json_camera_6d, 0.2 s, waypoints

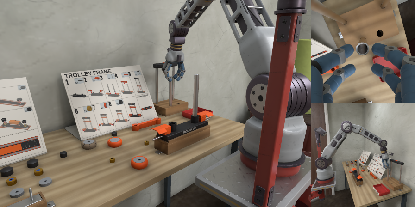R 89 -136 1243, -8 88 47, 93 -10 35, 27, tips 18 -21 146, 18 21 146, -18 21 146, -18 -21 146. Base. Camera 426, 0 -96 -28
{"arm": {"position": [0.089, -0.136, 1.243], "rotation": [-0.357, -0.462, 0.812, 0.931, -0.104, 0.350], "gripper": 0.027, "thumb": [0.018, -0.021, 0.146], "index": [0.018, 0.021, 0.146], "middle": [-0.018, 0.021, 0.146], "ring": [-0.018, -0.021, 0.146]}, "base": [0.000, 0.000, 0.000]}

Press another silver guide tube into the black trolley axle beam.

{"arm": {"position": [0.089, -0.124, 1.247], "rotation": [-0.356, -0.462, 0.812, 0.931, -0.104, 0.350], "gripper": 0.010, "thumb": [0.018, -0.020, 0.146], "index": [0.018, 0.020, 0.146], "middle": [-0.018, 0.020, 0.146], "ring": [-0.018, -0.020, 0.147]}, "base": [0.000, 0.000, 0.000]}
